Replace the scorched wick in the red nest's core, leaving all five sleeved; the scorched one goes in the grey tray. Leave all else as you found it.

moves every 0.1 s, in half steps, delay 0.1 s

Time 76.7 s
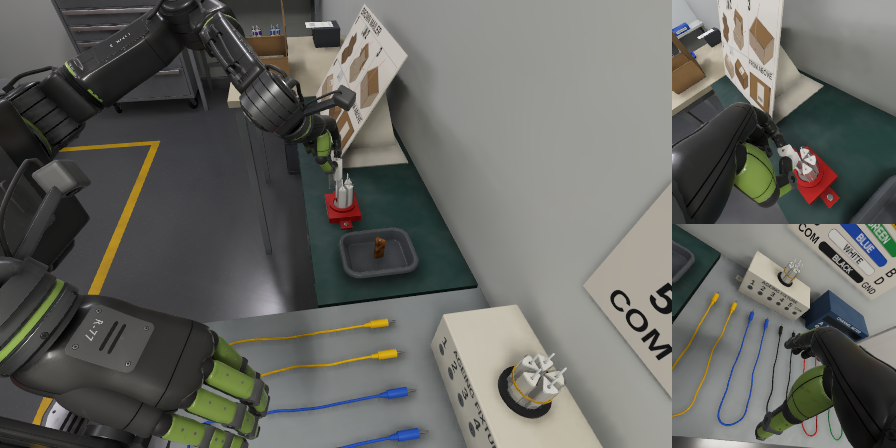C544 R470582281500600501600500491096t515488623i521606624m504606625r487607622l472604602e413561219 L502597392531595499482505402003t517467606i519441608m507457568r490459561l479460555e438542428

L498498500
hold
L498504498502498500500
L498514498504496501500
L498518498504494501500
L498514498
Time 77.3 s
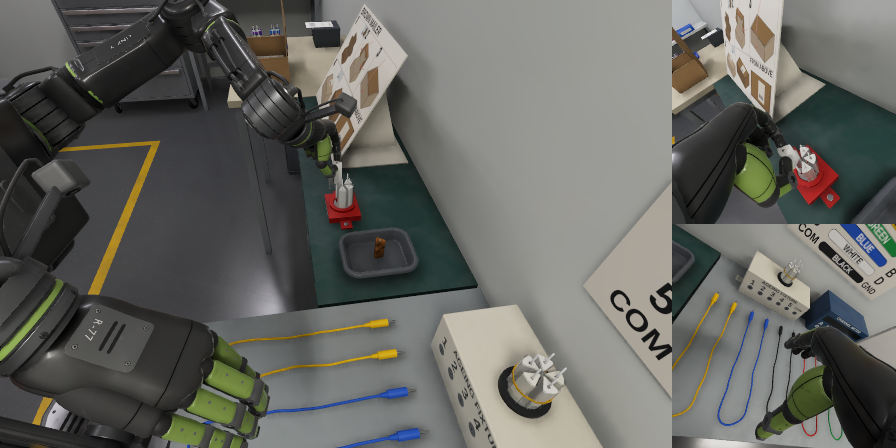C544 R470582281500600501600500491096t515488623i521606624m504606625r487607622l472604602e413561219 L502600392531595502484507401003t517467606i519441608m507457568r490459561l479460555e439542427

L498520500500494500500
L498534500500484500500e514512481
L498536500500482500500
L498530500500490500500
L498516502
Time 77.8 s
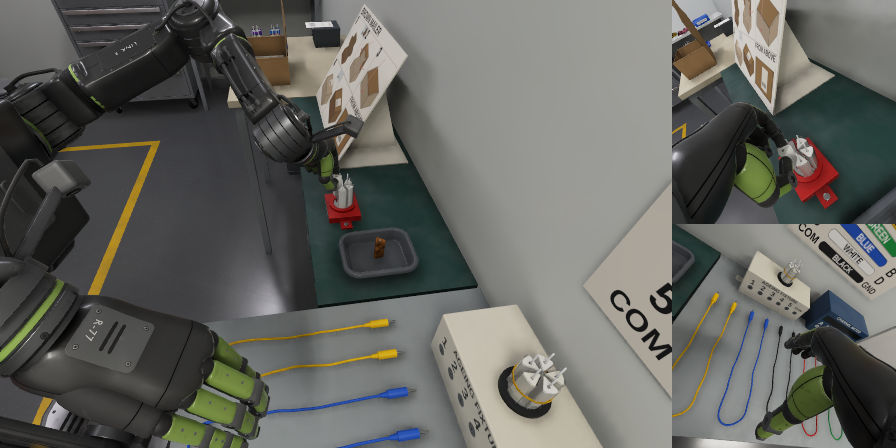C544 R470582281500600501600500491096t515488623i521606624m504606625r487607622l472604602e413561219 L502608392530595505495507400003t517467606i519441608m507457568r490459561l479460555e442545423

L498506500
Lt500499500i500502499
Lt500500501i500501500
Lt500502500i500498500
Lt500503500i500497500
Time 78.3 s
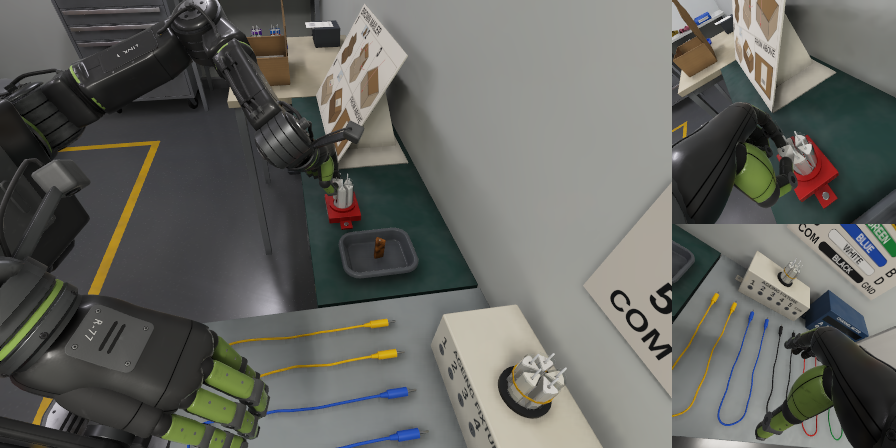C544 R470582281500600501600500491096t515488623i521606624m504606625r487607622l472604602e413561219 L502609392530595505495507400004t517468607i519441609m507457568r490459561l479460555e443547422

Lt500502499
hold
Lt500499500i499498500m500500502r500500502l500500502
Lm500500504l500501502
L490496500i499499499m499500505l500502503
L477494499r500500502l501501503
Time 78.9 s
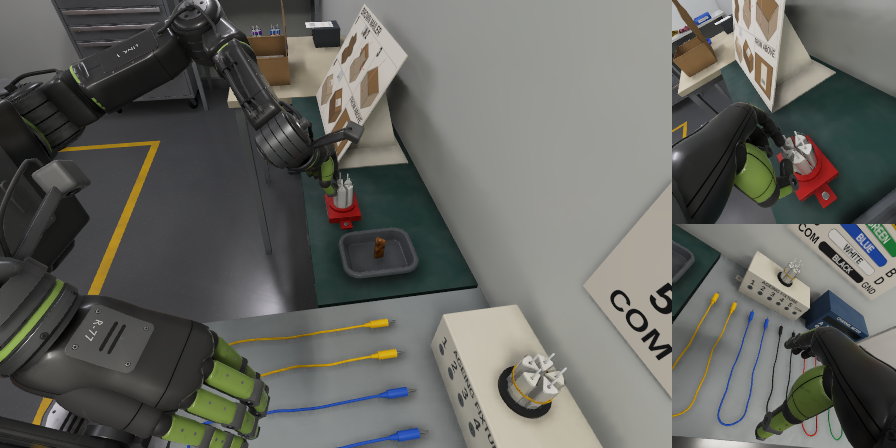C544 R470582281500600501600500491096t515488623i521606624m504606625r487607622l472604602e413561219 L502609392530595505495507400007t517469607i518437608m507457570r490459562l478460556e443547422

L475494497m500500502r500500502
Li500501500r500500502
Lm500500501l500500501
L498500500r500501501
hold
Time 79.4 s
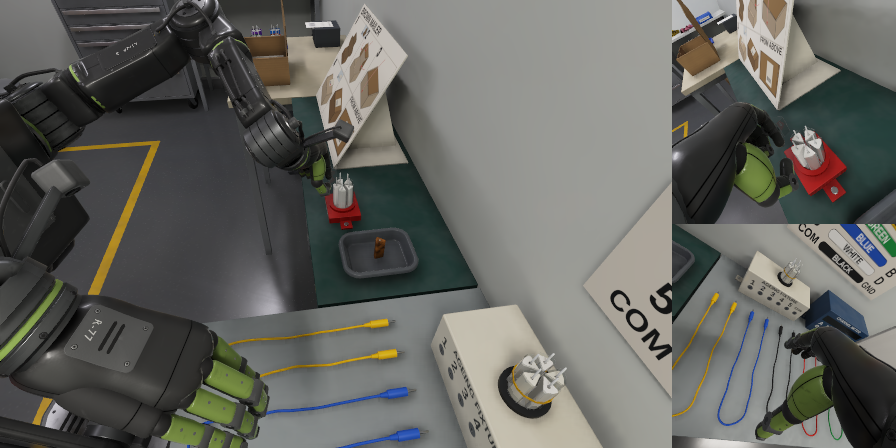C544 R470582281500600501600500491096t515488623i521606624m504606625r487607622l472604602e413561219 L498609391531595505495507400007t517469607i518437608m507457573r490459565l479461559e442546424

L490496512500506500500t500501500i500499500r500501501
L478494533500516500500
L477496554500524500500t500502500i500497500
L485502566500528500500e451502576
L493508571500530500500t500503500i500497500e444508575
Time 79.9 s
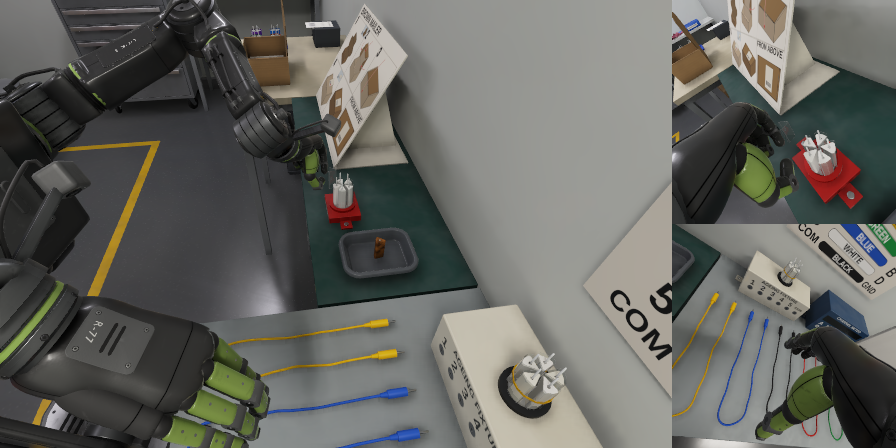C544 R470582281500600501600500491096t515488623i521606624m504606625r487607622l472604602e413561219 L495608398531595502484508402008t517470607i518436608m506457574r490460566l479461560e437546433

L496508570500532500500
L496516560500528502500t500503500
L495530546500522502500e460542551
L496530529500514500500t500501500e474540534
hold
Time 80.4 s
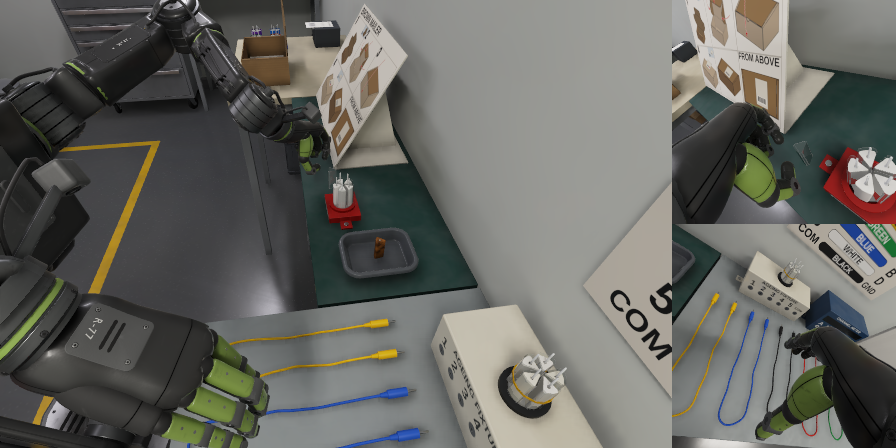C544 R470582282500600501600500491096t515488623i521606624m504606625r487607622l472604602e413561219 L494613414529596494459507409014t517474607i518433608m506457574r490460566l479461560e422552451

L498500500
hold
hold
hold
hold
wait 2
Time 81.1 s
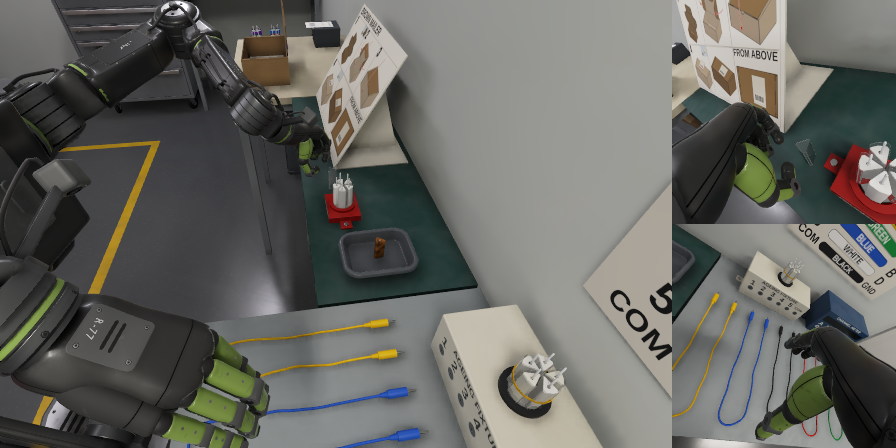C544 R470582282500600501600500491096t515488623i521606624m504606625r487607622l472604602e413561219 L494616416529595494457507410014t517474607i518433608m506457574r490460566l479461560e421555453

L515506493
L528512486
L524512487
L514508491
hold
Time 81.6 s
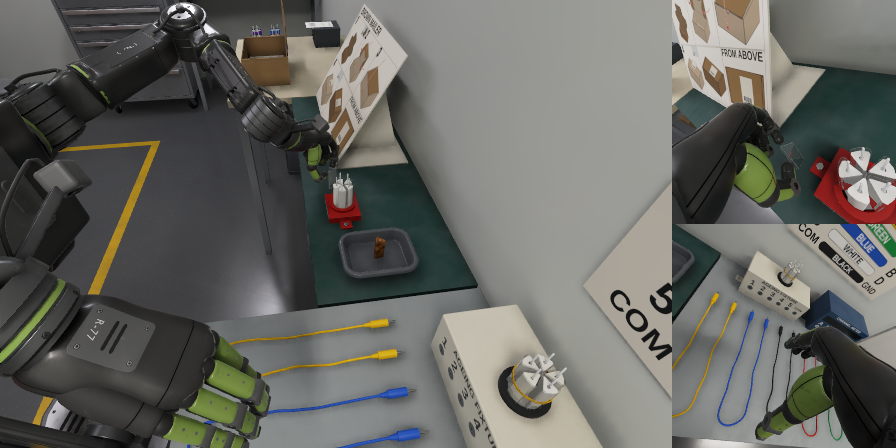C544 R470582281500600501600500491096t515488623i521606624m504606625r487607622l472604602e413561219 L499618414529596494457507410014t517474607i518433608m506457574r490460566l479461560e425555450

hold
L498498500t500495500i500505500
hold
Li500505500
Lt500497500i501505500
